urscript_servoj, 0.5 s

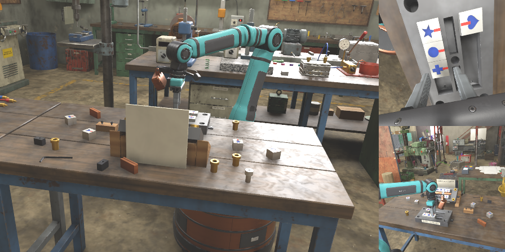R joints 31 -23 122 0 81 45, 369 -188 82, 1 0 -100, 97 23 0, 43. Base. Camera 1651 324 524, -88 -31 -36, -35 94 5
servoj([0.5492, -0.3994, 2.1243, 0.0017, 1.4107, 0.7920])
rq_move(155)
set_base([0.000, 0.000, 0.0000])

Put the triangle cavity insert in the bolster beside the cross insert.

servoj([0.5627, -0.1898, 1.9405, 0.0002, 1.3873, 0.4302])
rq_move(134)
